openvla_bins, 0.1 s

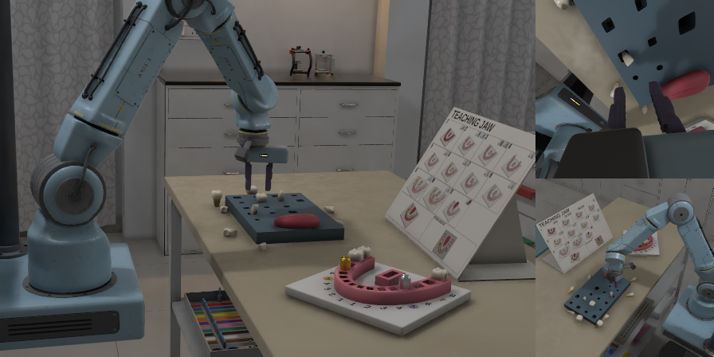R -36 12 1679, -4 97 24, 100 4 2, 31. Base. Camera 494, 3 -97 -23

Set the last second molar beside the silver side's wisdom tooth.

118 124 144 128 121 126 110 128 128 128
